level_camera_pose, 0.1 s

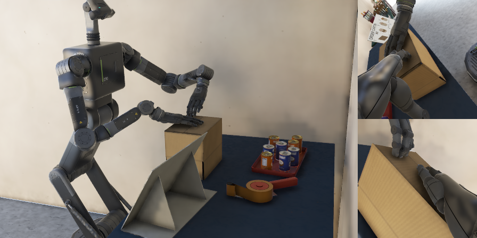R -8 662 1876, 35 93 8, 93 -36 5, 30, tips 56 104 75, 28 143 98, 4 155 100, -18 146 95, -40 122 85. L 64 619 2051, 0 100 -3, 41 3 91, 96, tips 16 36 106, 21 -130 107, 4 -131 108, -13 -131 104, -31 -125 84. Base. Camera 1592, -1 30 95, 100 4 0
R498666719535593508593464505030t500500500i500500500m500500500r500500500l500500500 L516655763500600497541503591096t500500500i500500500m500500500r500500500l500500500 B500500500

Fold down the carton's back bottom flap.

R498667719534594509594466505028t501500500i500496504m500498502r500499502l500499501 L516656763500600500540500592096t500501500i500501501m498508504
